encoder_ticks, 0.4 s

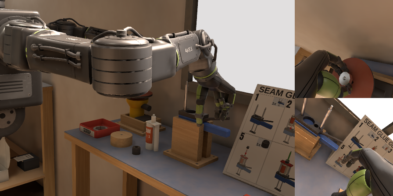R joints 84 85 -81 114 75 -58 26, 457 -388 205, 1 0 -100, 99 12 1, 70, tips 15 4 125, 24 89 125, 6 90 126, -10 40 66, -22 39 60. L joints 89 20 -95 76 56 -99 110, 598 152 163, 0 0 -100, -57 -82 0, 23, tips 15 -27 124, 24 -65 125, 6 -65 125, -10 -40 60, -21 -40 55. Torso joints 430. Base. Camera -193 -981 465, 58 78 -24, 81 -59 4
3002,3021,1125,3342,2905,1387,2340,70,15,4,125,24,89,125,6,90,126,-10,40,66,-22,39,60,3065,2274,970,2915,2683,927,3302,23,15,-27,124,24,-65,125,6,-65,125,-10,-40,60,-21,-40,55,430,0,0,2048

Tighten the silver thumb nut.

3003,3020,1126,3339,2908,1385,2337,71,15,4,125,24,90,125,6,90,126,-10,41,65,-21,39,60,3065,2456,975,3087,2676,1269,2815,8,18,-55,114,22,-52,121,6,-53,120,-10,-41,57,-21,-41,52,429,0,0,2048
